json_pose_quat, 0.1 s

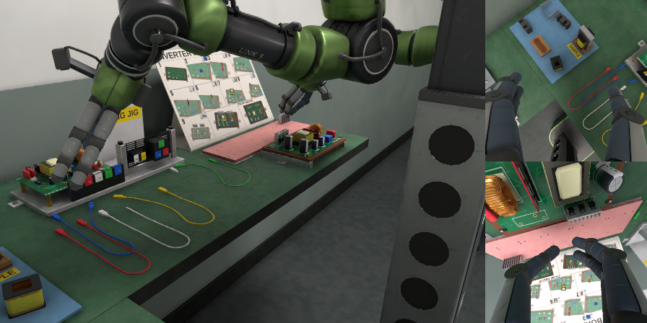R 386 -261 115, 52 11 -85, 7 98 18, 19, tips 0 -19 145, 12 18 147, -12 18 147. L 282 489 214, 30 40 -87, 73 -68 -6, 126, tips 0 75 145, 12 -74 147, -12 -74 147. Base. Camera -211 775 418, 55 -75 -37, -80 -60 1
{"right": {"position": [0.386, -0.261, 0.115], "rotation": [0.264, 0.059, 0.960, 0.076], "gripper": 0.019, "thumb": [0.000, -0.019, 0.145], "index": [0.012, 0.018, 0.147], "middle": [-0.012, 0.018, 0.147]}, "left": {"position": [0.282, 0.489, 0.214], "rotation": [0.129, -0.888, -0.381, -0.224], "gripper": 0.126, "thumb": [0.000, 0.075, 0.145], "index": [0.012, -0.074, 0.147], "middle": [-0.012, -0.074, 0.147]}, "base": [0.000, 0.000, 0.000]}

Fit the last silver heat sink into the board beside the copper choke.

{"right": {"position": [0.388, -0.264, 0.115], "rotation": [0.263, 0.069, 0.959, 0.079], "index": [0.012, 0.017, 0.147]}}
